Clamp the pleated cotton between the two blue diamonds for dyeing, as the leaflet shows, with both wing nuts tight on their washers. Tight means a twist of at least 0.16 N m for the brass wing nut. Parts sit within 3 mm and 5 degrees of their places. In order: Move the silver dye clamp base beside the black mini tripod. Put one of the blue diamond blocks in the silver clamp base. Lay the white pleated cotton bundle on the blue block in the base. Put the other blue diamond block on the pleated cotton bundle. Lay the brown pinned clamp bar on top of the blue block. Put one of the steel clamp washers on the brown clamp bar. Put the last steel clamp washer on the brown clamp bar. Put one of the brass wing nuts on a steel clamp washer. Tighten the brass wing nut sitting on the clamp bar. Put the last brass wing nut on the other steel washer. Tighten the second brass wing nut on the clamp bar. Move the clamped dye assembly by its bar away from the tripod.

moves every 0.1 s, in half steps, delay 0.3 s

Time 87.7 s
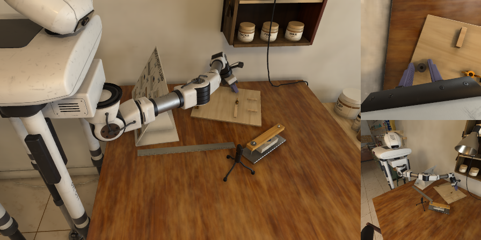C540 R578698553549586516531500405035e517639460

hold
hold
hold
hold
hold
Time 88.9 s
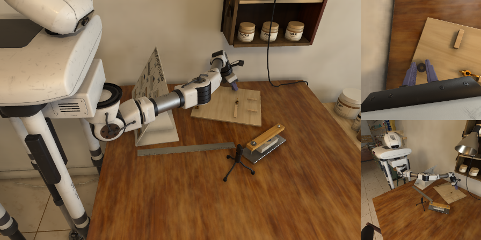C540 R578695552549586517531501405023e518638459

R455466391
R454468390
R455468391
R458470391
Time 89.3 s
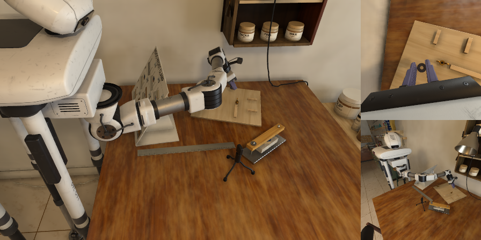C540 R571685537549585517531501405023e525630442

R469468388
R481470384
R503472383
R522476386
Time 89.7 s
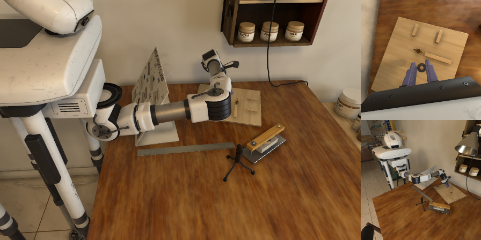C540 R562678515549585517531501405023e529623418

R546480394
R566484404
R583490418
R594494427
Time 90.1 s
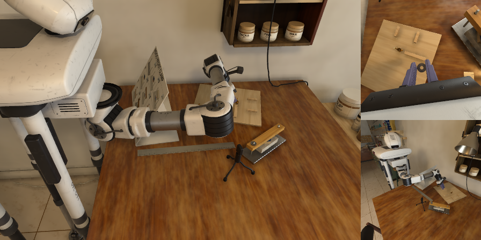C540 R564673492549586517531501405023e527619395

R602498437
R605500443
R606504444
R604508445
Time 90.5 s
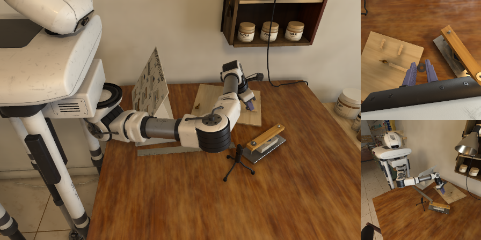C540 R581671475548586516531501405023e523620382

R590518451
R571528460
R541532476
R515530491
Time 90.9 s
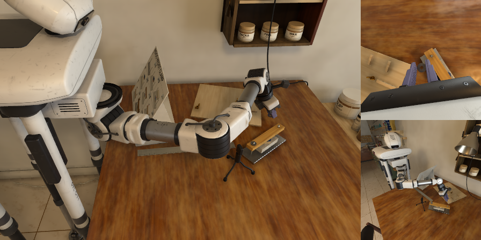C540 R602672463548586516531501405023e523624379

R502518501
hold
R499500502
hold
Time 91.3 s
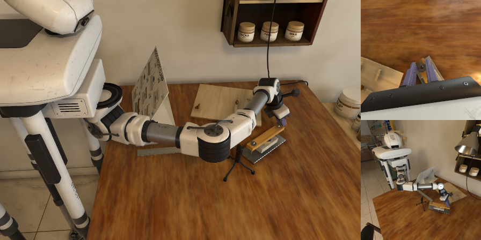C540 R609678459549586516531500405023e523629380

hold
R500500500
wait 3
R498506499
R498512499
R500516500
R500516500
R500516500
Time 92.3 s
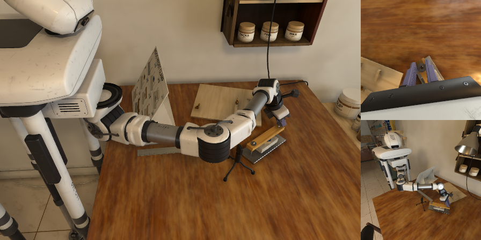C540 R609679459549586516531500405023e523629380

R500514500
hold
hold
hold
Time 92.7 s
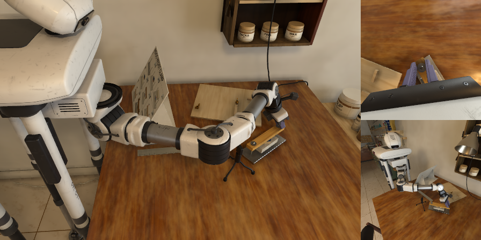C540 R609682459549586516531501405023e524631380

R500502500500500500515
R500502500500500500512
hold
hold
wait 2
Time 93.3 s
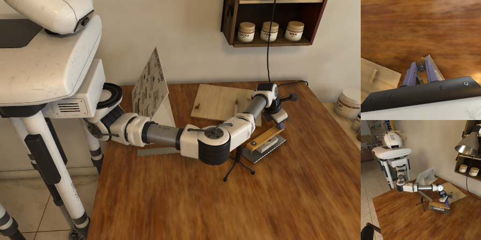C540 R609683459549586516531500405023e524631380

R500494500
R500482500
R493466503500498500505
R481450512500496500500
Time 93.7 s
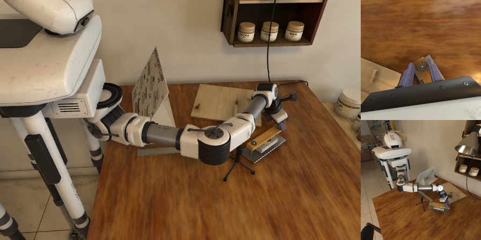C540 R609683459549586516531500405035e524631380

R458456528498492499500
R432478547498486499500
R413502559497482501500
R406508561496482502500
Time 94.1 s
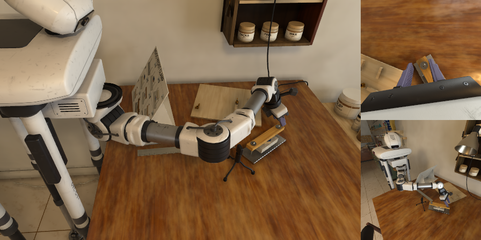C540 R606675461548586517533501405040e523628379

R404508562496482502500
R404508562495482504500
R404510562493482507500
R405510560492482509500
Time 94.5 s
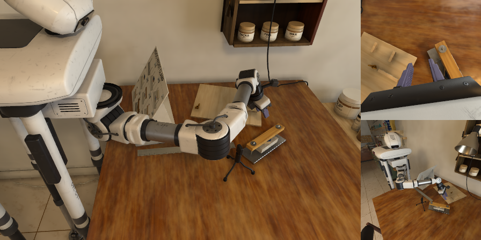C540 R589675472546586521544498410040e523625379

R405510560491482511500
R405510560490482512500
R403510559488482516500
R401510558485482519500
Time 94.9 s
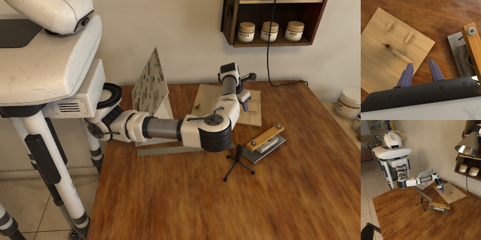C540 R567677487538590522556496417040e525622386

R401510558484482521500
R401510558482482521500
R404514555479482525500
R405520553478482527500
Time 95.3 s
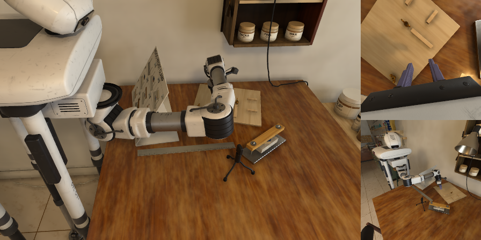C540 R547679499524596517566496425040e528621400

R416530546481482523500
R435540535484482518500
R462542519490486512500
R483538508496494507500
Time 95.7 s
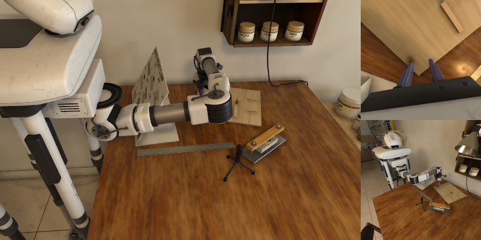C540 R530682509508599506575498434040e529621413

R497524501
R500510500
R500502500500500500500
hold
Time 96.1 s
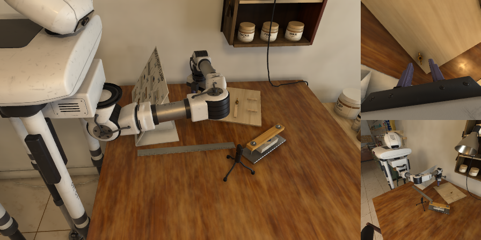C540 R523690513500600500580500440040e529626423

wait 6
R501512503500504500487
R502522504500506500500
R502532504
R501532503500504500500
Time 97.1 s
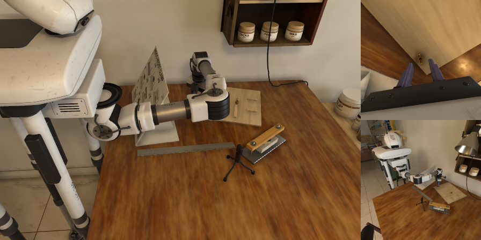C540 R524692513500600500579500439040e529627424

R499528502
R500522500
R501514498
hold
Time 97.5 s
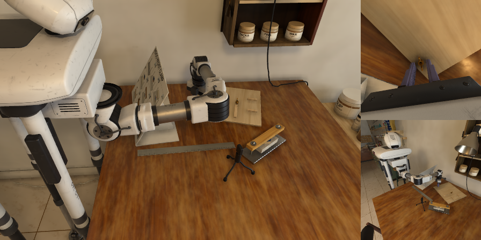C540 R524697514500600500577500437027e529629424

R500500500
R500500500500500500473
hold
R500500500
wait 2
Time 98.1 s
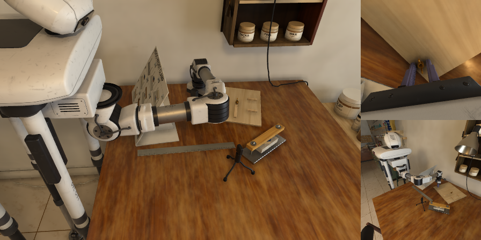C540 R524700514500600500577500436027e529631424

hold
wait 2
R500488500
R500472500
R501444498500494500500
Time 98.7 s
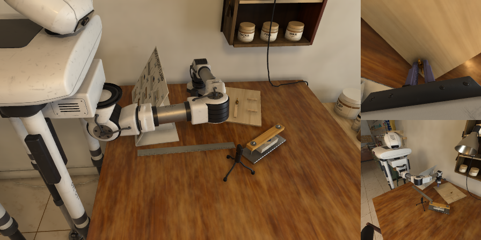C540 R524700514500600500577500436015e529631424

R504422493500488500500
R512404484499476497500e496456483
R520400472499464494500e496454473
R532410457499452487500e495456459
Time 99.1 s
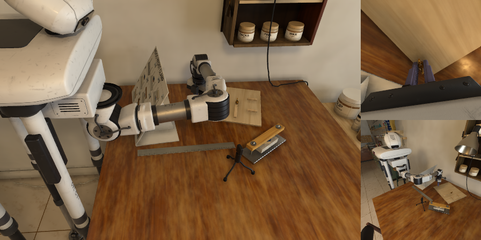C540 R524692513500600500579500438015e529628424

R542428446497446482500
R550454437498444477500
R553474432500444474500
R555490428501446472500
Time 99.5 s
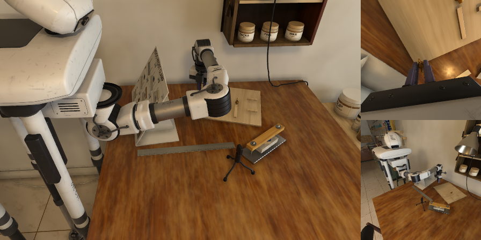C540 R530671505508600501594492467015e528617415

R553496427500446474500
R554498426499444476500
R554498426497442479500
R554498423495440485500
